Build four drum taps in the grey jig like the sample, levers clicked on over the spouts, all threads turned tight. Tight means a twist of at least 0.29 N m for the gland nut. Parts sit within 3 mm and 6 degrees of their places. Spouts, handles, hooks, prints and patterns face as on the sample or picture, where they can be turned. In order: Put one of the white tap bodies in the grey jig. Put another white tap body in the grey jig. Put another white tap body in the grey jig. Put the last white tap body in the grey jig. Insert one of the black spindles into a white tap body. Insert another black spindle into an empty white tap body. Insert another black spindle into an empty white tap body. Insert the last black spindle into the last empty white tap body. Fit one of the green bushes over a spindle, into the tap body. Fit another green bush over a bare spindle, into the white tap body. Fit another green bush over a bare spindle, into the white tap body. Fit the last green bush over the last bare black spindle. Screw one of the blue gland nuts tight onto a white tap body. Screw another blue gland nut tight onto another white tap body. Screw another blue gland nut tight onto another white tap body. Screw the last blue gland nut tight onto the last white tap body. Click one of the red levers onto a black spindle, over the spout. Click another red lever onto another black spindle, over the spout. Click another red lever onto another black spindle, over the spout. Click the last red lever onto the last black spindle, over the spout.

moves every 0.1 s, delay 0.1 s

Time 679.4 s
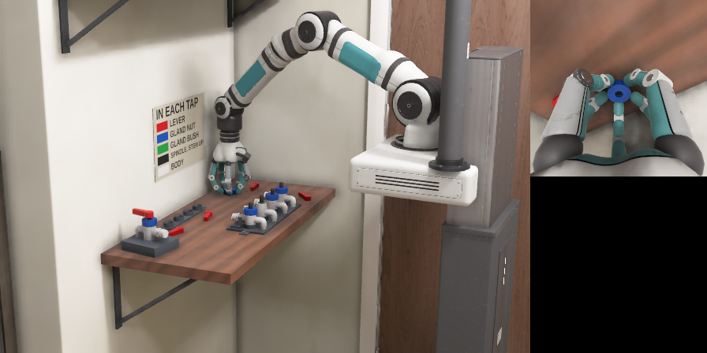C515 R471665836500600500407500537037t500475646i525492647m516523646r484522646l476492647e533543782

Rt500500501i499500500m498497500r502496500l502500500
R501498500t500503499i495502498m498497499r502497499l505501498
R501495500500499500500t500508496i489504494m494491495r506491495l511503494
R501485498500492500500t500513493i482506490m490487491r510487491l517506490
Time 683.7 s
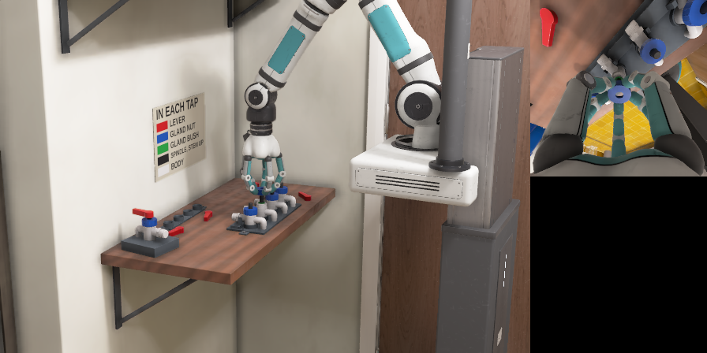C515 R494646769500600500585500448031t500479646i522493646m514520645r486519646l479493646e553504745

R501510501
R501508500
R501505500i482503491m490487492l516506492
R501504500
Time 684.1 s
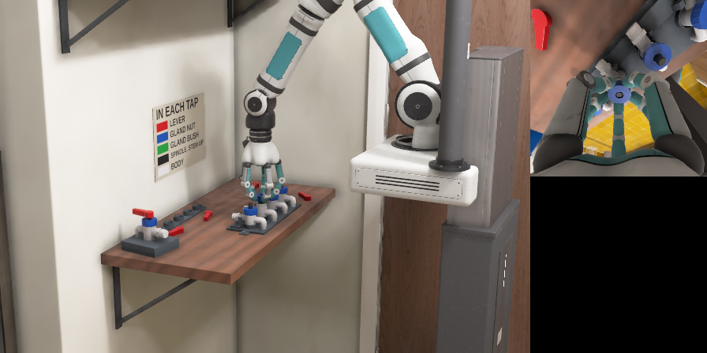C515 R494651769501600500585500448031t500479646i522493646m514520645r486519646l479493646e549506746

R502504500
R502503500
R501502501
hold
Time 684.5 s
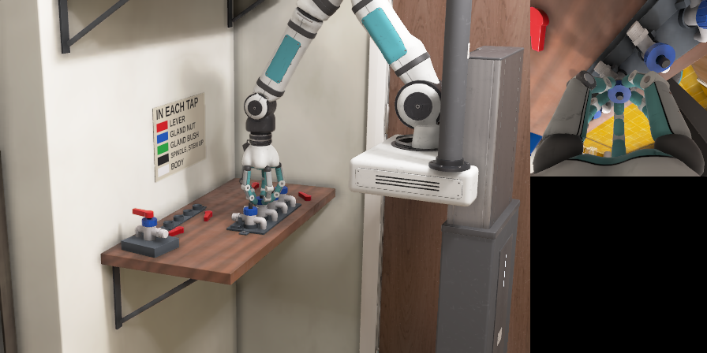C515 R494653769501600500585500448031t500479646i521492646m515519645r487520646l479494646e548507747

hold
R501500500500512501500i482504490m488488492r510488492l516504491
R501500500500526501500
R502500500500539500500
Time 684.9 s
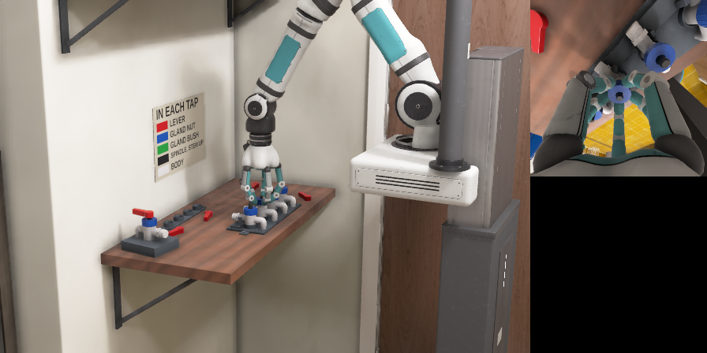C515 R494653769500600500582500443031t500479646i521492646m515519645r487520645l479494646e548507747

R502500500500548500500
R502500500500553500500
R503499500500554500500
R503500501500553500500
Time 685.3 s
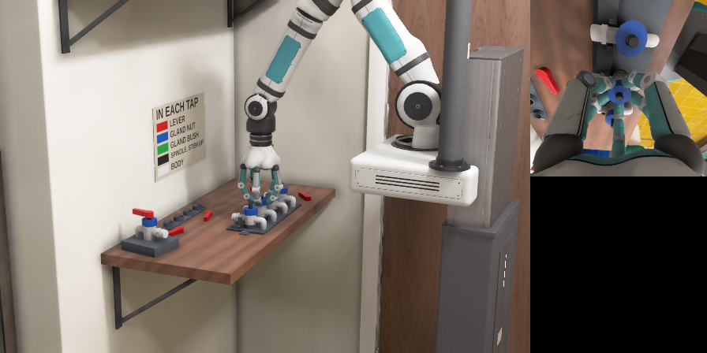C515 R494653769500600500529500404031t500479646i521492646m515519645r486520646l479494646e548507747

R503500501500553500500
R503500500500553500500
R502500500500553500500
R502500500500553500500i482505491m488488492r510487492l517503492
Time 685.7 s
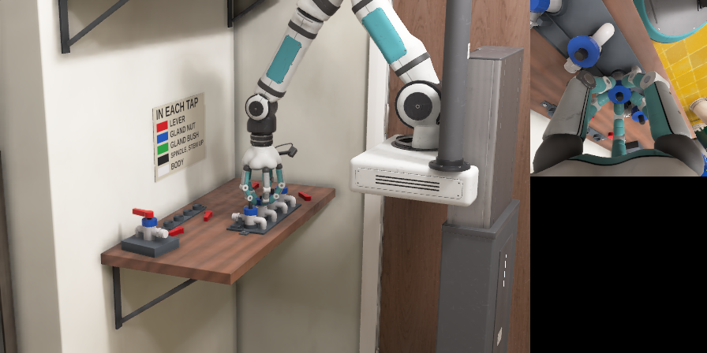C515 R495653769500600500452500412031t500479646i521492646m515520646r486520645l479494646e548507747

R502500499500554500500
R501500499500554501500
R501500500500553501500
R501500500500553500500
